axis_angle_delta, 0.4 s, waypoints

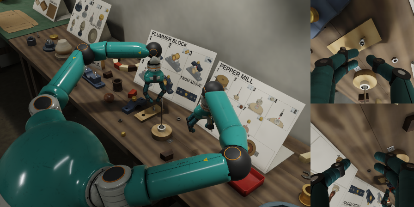R 560 -110 118, 16 32 -93, -88 47 0, 44, tips 0 -31 146, 12 30 147, -12 30 147. L 573 189 87, -10 -12 -99, 82 -57 -1, 14, tips 0 16 146, 12 -15 147, -12 -15 147. Base. Camera -212 -753 930, 52 63 -58, 76 -65 -1

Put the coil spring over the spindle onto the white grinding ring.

right position: 0.0 0.0 0.0; gripper: 4.4; thumb: 0.0 0.0 0.0; index: 0.0 0.0 0.0; middle: 0.0 0.0 0.0
left position: 0.9 0.8 -3.2; rotation: -0.21 0.00 0.98 1.1; gripper: 1.4; index: 0.0 0.0 0.0; middle: 0.0 0.0 0.0
base: 0.0 0.0 0.0
